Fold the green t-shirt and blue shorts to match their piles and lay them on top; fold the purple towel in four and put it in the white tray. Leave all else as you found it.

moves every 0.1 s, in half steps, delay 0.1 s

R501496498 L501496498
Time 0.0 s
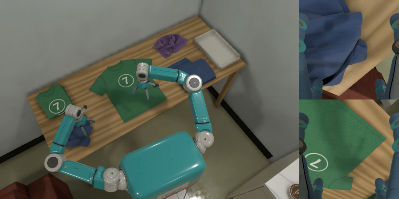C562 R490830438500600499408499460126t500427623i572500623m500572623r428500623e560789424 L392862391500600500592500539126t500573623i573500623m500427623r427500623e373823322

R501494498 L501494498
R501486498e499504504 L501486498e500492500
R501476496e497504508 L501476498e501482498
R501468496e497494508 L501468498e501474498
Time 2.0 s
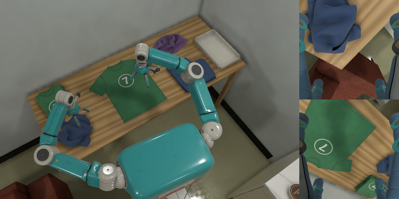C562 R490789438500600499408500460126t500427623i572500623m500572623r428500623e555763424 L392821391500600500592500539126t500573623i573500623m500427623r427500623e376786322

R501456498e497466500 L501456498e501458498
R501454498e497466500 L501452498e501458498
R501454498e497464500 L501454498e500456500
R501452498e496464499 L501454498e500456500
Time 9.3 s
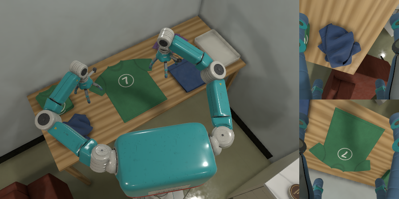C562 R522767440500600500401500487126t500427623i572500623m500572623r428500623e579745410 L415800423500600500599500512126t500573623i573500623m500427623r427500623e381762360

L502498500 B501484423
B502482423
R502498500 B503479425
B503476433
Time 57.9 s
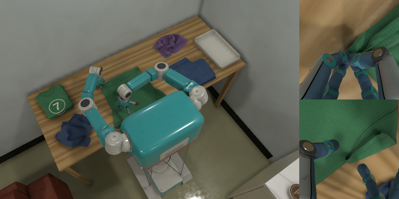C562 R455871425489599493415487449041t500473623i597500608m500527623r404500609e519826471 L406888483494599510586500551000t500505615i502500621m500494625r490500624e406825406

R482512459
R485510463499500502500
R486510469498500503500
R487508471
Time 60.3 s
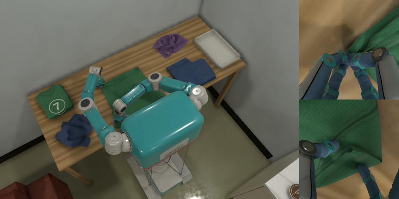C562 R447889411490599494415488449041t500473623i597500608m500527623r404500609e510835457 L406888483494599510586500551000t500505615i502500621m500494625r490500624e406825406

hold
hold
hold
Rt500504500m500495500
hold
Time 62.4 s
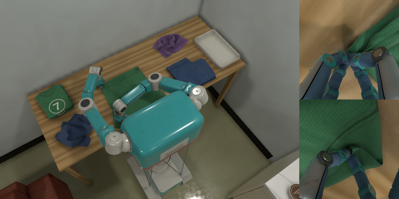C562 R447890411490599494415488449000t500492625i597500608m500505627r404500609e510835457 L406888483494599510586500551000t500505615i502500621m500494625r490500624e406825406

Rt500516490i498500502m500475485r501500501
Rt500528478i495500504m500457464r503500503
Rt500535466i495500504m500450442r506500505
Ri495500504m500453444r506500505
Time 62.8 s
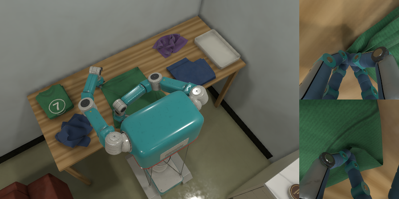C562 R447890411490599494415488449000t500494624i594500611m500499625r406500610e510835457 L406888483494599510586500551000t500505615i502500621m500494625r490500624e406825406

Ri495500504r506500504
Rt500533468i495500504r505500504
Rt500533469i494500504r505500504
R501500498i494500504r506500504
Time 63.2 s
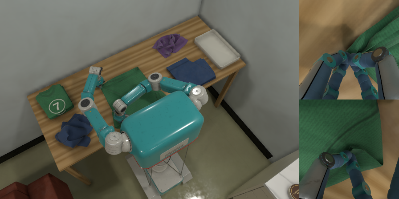C562 R447890411490599494415488449000t500496623i588500615m500501626r412500616e510835457 L406888483494599510586500551000t500505615i502500621m500494625r490500624e406825406

Ri494500504r503500502
Ri494500503
R498500499i495500503r501500500
R498502499i496500502
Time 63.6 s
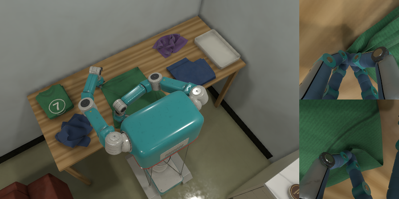C562 R447890411490599494415488449000t500496623i581500619m500501626r416500618e510835457 L406888483494599510586500551000t500505615i502500621m500494625r490500624e406825406

Ri496500502r502500501
R501502498r504500502
hold
Ri498500501
Rr503500501
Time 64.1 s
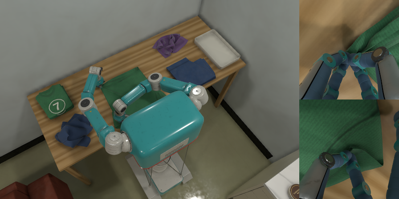C562 R447890411490599494415488449000t500496623i577500622m500501626r421500620e510835457 L406888483494599510586500551000t500505615i502500621m500494625r490500624e406825406

Rr503500501
Rr503500501
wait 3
R501498498
R501492498 L501494498
R501482498 L503490499
R501474498499500502500 L503486499503500499500
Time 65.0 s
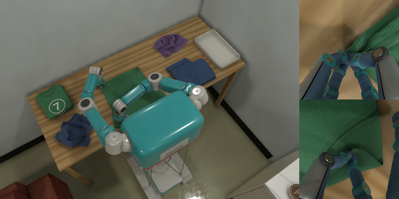C562 R447889411490599494415488449000t500496623i575500622m500501626r424500622e510835457 L406888483494599510586500551000t500505615i502500621m500494625r490500624e406825406

R501470498 L503486499
R500470500499500502500 L503486499
R500472500 L504486500
R501472498499500502500t500519487m500468476 L505486499503502499500
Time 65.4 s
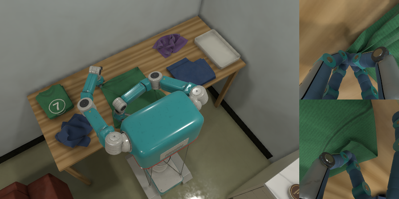C562 R447884410489599493415487449000t500496623i575500622m500501626r424500622e510832458 L406886484494599511586499551000t500505615i502500621m500494625r490500624e405824405

R501472498i504500498m500474474r496500499 L504486498
R501472498i506500497r494500497 L501488498
R501478498499500502500t500520485i502500499m500472471r498500499 L504490500
R500484500i496500502m500470471r505500502 L503492499
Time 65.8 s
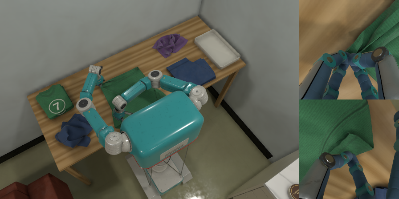C562 R447878410488599492415486449000t500498622i578500621m500504626r421500621e510830459 L407884484495599513586498551000t500505615i502500621m500494625r490500624e404823405

Rt500514488i494500503m500472475 L503494499
R501496498t500508493i494500503m500478483r506500503
Rt500501498i494500503m500488492r506500502
Rt500496501i498500500m500495497 L501496498
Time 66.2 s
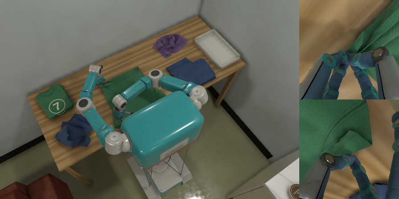C562 R447877411487599492415485449000t500500620i574500623m500506624r425500622e510829459 L407883484495599512586498551000t500505615i502500621m500494625r490500624e404823405

Rt500498499i502500498m500496497r499500499
Rt500490503i503500498m500506502r497500499
Rt500471508i502500499m500530507
Rt500448507m500553505r499500500
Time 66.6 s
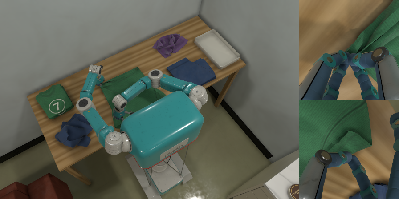C562 R447877411487599492415485449000t500494621i573500623m500507624r428500623e510829459 L407883484495599512586498551000t500505615i502500621m500494625r490500624e404823405

Rt500443500i499500501m500559498r501500501
Rt500459495
Rt500478494m500523493
hold
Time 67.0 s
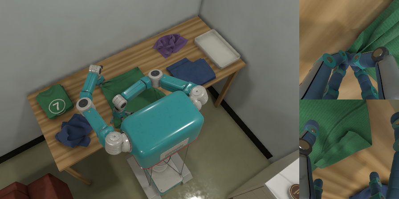C562 R447877411487599492415485450117t500434626i574500623m500565628r427500623e510829459 L407883484495599512586498551000t500505615i502500621m500494625r490500624e404823405

hold
Rt500504500i495500500m500497499r504500500
Rt500513500i488500500m500488499r512500500
Ri489500500
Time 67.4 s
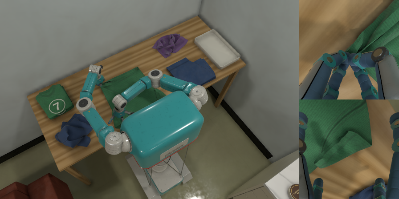C562 R447877411487599492415485450126t500427623i572500624m500572625r429500624e510829459 L407883484495599512586498551000t500505615i502500621m500494625r490500624e404823405

Rt500510499i490500499m500493498r510500499
Rt500507500i490500500m500491499r510500500
Rt500506500i489500500m500490500r511500500
Rt500505500i488500500m500489500r511500500
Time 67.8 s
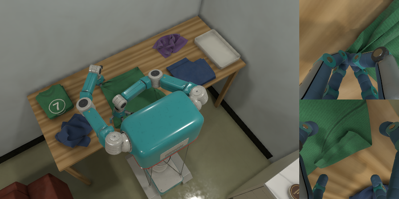C562 R447877411487599492415485449104t500442623i557500623m500559623r443500623e510829459 L407883484495599512586498551000t500505615i502500621m500494625r490500624e404823405

Rt500506500i489500500m500489500r511500500
Rt500507500i489500500m500489500r511500500
Rt500508500i488500500m500489500r512500500
Rt500508500i488500500m500488500r512500500
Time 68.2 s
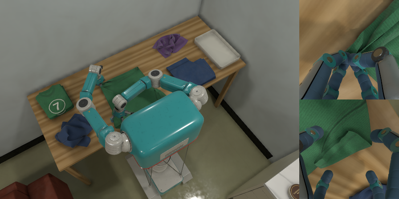C562 R447877411487599492415485449083t500449623i544500623m500546623r456500624e510829459 L407883484495599512586498551000t500505615i502500621m500494625r490500624e404823405

Rt500508500i495500500m500489500r506500500
Rt500511500i495500500m500494500r506500500
Rt500512500m500496500
Rt500509498i484500495m500486495r516500495
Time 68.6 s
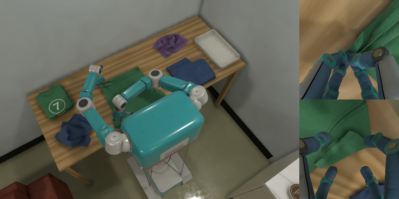C562 R447877411487599492415485449060t500460623i535500624m500534624r466500624e510829459 L407883484495599512586498551000t500505615i502500621m500494625r490500624e404823405

Rt500502500i498500500m500499500r501500500
Rt500501500
R501500498i506500502
hold
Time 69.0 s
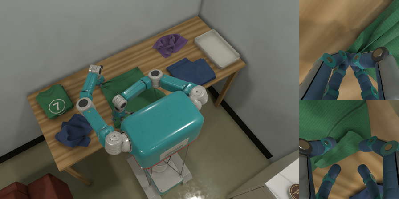C562 R447877411487599492415485449049t500467623i528500623m500529623r471500623e510829459 L407883484495599512586498551000t500505615i502500621m500494625r490500624e404823405

R501500498m500501500r499500500
R499502497
R499502497
R501502498
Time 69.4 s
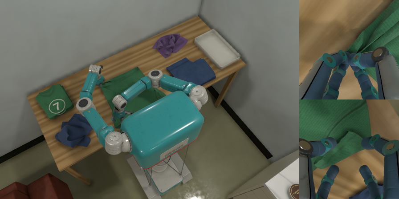C562 R447877410487599492415485450050t500468623i531500623m500532623r469500623e510830459 L407883484495599512586498551000t500505615i502500621m500494625r490500624e404823405

R501502498501500498500
R501504498
R499504497
R501502498
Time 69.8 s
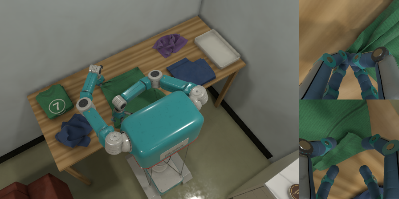C562 R447879410488599492415486449050t500468623i531500623m500532623r469500623e510830458 L407883484495599512586498551000t500505615i502500621m500494625r490500624e404823405

R501502498
R501502498
R500502496
R499502497
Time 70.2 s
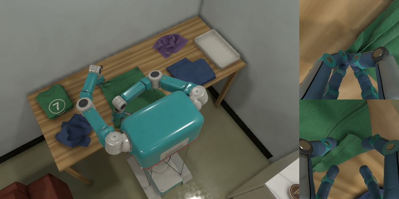C562 R447880410488599492415486449050t500468623i531500623m500532623r469500623e510831458 L407883484495599512586498551000t500505615i502500621m500494625r490500624e404823405

R499504497
R501504498503500499500
R501502498
R499502497
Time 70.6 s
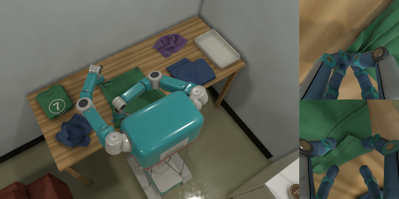C562 R447881410488599493415486449050t500468623i531500623m500532623r469500623e509831458 L407883484495599512586498551000t500505615i502500621m500494625r490500624e404823405

R499502497
R502502497
R502502497
R499502497
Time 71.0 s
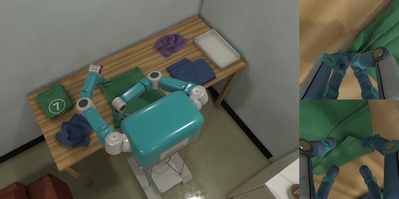C562 R447882410489599493415487449050t500468623i531500623m500532623r469500623e509831457 L407883484495599512586498551000t500505615i502500621m500494625r490500624e404823405

hold
R501500498
hold
R501500498
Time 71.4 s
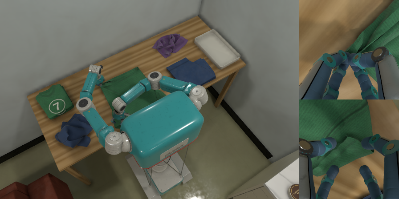C562 R446883409489599493415487449050t500468623i531500623m500532623r469500623e509832457 L407883484495599512586498551000t500505615i502500621m500494625r490500624e404823405

hold
hold
R501496498
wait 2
R501500498
R501504498
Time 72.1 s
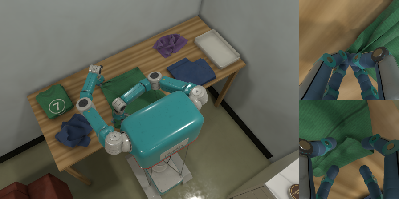C562 R447883409489599493415487449050t500468623i531500623m500532623r469500623e509832457 L407883484495599512586498551000t500505615i502500621m500494625r490500624e404823405

R501510498
R501514498
R501514498e499504497
R500514500e500502500
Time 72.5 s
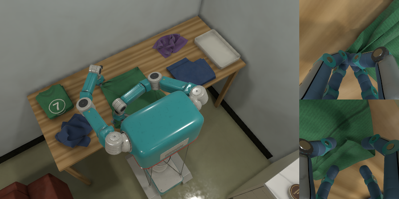C562 R447885409488599493415487449050t500468623i531500623m500532623r469500623e509833456 L407883484495599512586498551000t500505615i502500621m500494625r490500624e404823405

R500514500
R501514498
R501510498
R501508498
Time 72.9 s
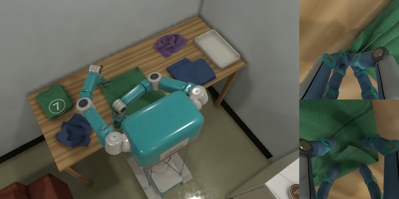C562 R446889409489599493415487449050t500468623i531500623m500532623r469500623e510834456 L407883484495599512586498551000t500505615i502500621m500494625r490500624e404823405

hold
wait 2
R501502498t500504501i494500500m500495500r506500500
R501504498
Rt500504501i494500500m500495500
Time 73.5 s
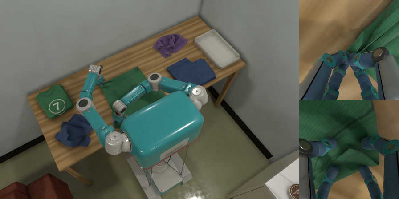C562 R447890409489599494415487449048t500469623i531500623m500531623r470500623e510835456 L407883484495599512586498551000t500505615i502500621m500494625r490500624e404823405

Rt500505500i494500500m500494500r506500500
Rt500505500i494500500m500495500r506500500
Ri494500500m500494500r506500500
R501504498t500504501i494500500m500494500r506500500
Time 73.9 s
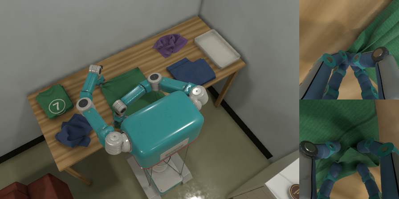C562 R447890409489599494415487449035t500476623i523500624m500525623r476500624e510835456 L407883484495599512586498551000t500505615i502500621m500494625r490500624e404823405

Rt500504501i494500500m500494500r507500500
R501504498t500504500i494500499m500494499r507500499
Rt500505500i494500499m500494499r507500499
Rt500505500i494500499m500494499r507500499
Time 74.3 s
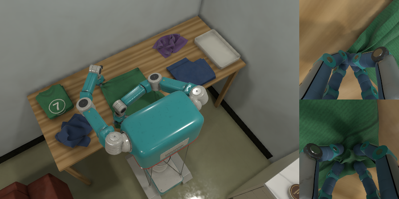C562 R447890409489599494415487449024t500481623i517500624m500518623r481500624e510835456 L407883484495599512586498551000t500505615i502500621m500494625r490500624e404823405

Ri495500500m500495500
Rt500504500i495500500m500495500r506500500
Rt500505500i494500499m500495500r501500499
Ri493500499m500494499
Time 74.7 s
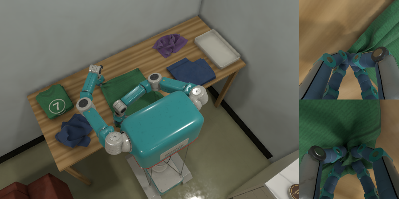C562 R446890409488599494415487449015t500486623i513500624m500514624r485500624e510835456 L407883484495599512586498551000t500505615i501500621m500494625r490500624e404823405

Rt500505500i493500499m500493499
Rt500505500i493500499m500493499r501500500
Rt500506500i493500500m500493499
Rt500508496i487500493m500488494r510500496
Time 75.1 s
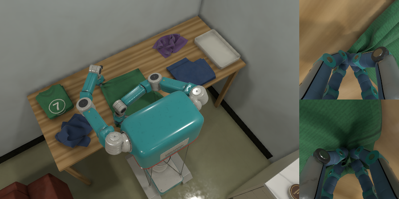C562 R447890409488599494415487449008t500490624i509500625m500511625r484500623e510835456 L407883484495599512586498551000t500505615i501500621m500494625r490500624e404823405

Rt500522485i468500475m500469477r530500481
Rt500532473i456500454m500457457r541500463
Rt500534469i455500447m500456450r541500458
Rt500533470i455500448
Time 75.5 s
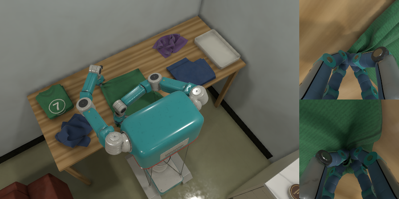C562 R446890409488599493415487449003t500492623i508500625m500509624r489500622e510835456 L407883484495599512586498551000t500505615i501500621m500494625r490500624e404823405

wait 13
R503498499
R503494499
R501486498 L503494499503500499500
R501476498 L503492499
R503472499 L503492499
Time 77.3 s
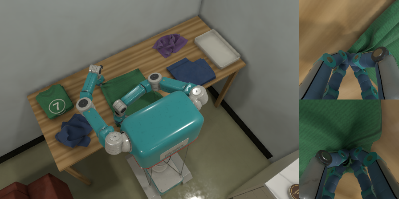C562 R447889409488599493415487449002t500493623i507500624m500508624r489500622e510834456 L408883484495599513586498551000t500505615i501500621m500494625r490500624e404823404

R502470501
R503468499499500502500 L503492502
R501468498
R501468498 L504492500
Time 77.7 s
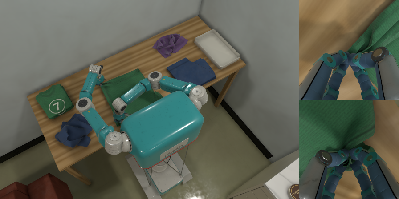C562 R447883410488599493415486449002t500493623i507500624m500508624r489500622e510832458 L408882484495599513586497551000t500505615i501500621m500494625r490500624e404823404

R503470499
R503472499 L503492499502500501500
R503472499499500502500 L503492499
R501478498
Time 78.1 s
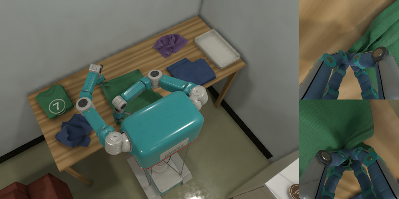C562 R447877410488599493415486449002t500493623i507500624m500508624r489500622e509829458 L408881484495599514586497551000t500505615i501500621m500494625r490500624e404822405

R501486498
R501492498 L500496500
hold
L503496499
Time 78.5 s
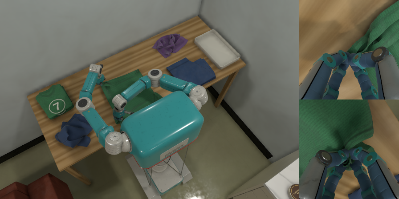C562 R447874410487599493415485449002t500493623i507500624m500508624r489500622e509828459 L408881484495599514586498551000t500505615i501500621m500494625r490500624e404822404

hold
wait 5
R500502496 L499500497
R500506496 L499502497
R499512497499500502500 L498504496
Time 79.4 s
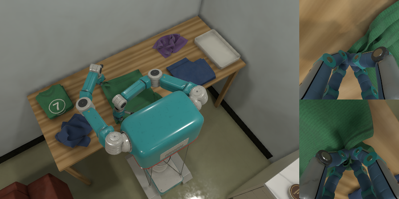C562 R447875410487599493415485449002t500493623i507500624m500508624r489500622e509828459 L409881484495599514586497551000t500505615i501500621m500494625r490500624e404822405

R499516497 L495506497
R498518496499500502500 L493510496
R496520495499500502500 L494510494499500502500
R498522496498500503500 L494510494
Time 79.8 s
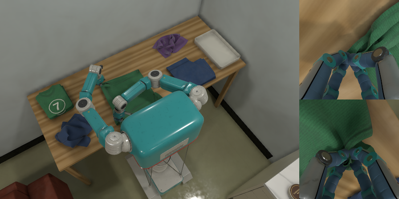C562 R447878409486599492415484449002t500493623i507500624m500508624r489500622e510830458 L408883484495599514586497551000t500505615i501500621m500494625r490500624e403823404

R499522497 L494510494499500502500
R498520496499500502500 L493510496
R497520493499500502500 L493510496499500502500
R499520495499500502500 L496510495
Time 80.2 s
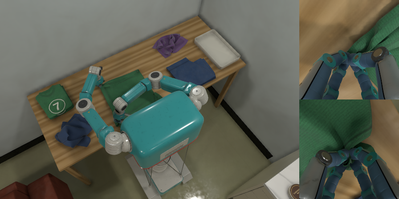C562 R446883409485598491416482449002t500493623i507500624m500508624r489500622e510833458 L406885483494599513586499551000t500505615i501500621m500494625r490500624e403824404

R499518497499500502500 L496508495
R499512497499500502500 L496506495
R499508497 L497502498499498502500
hold
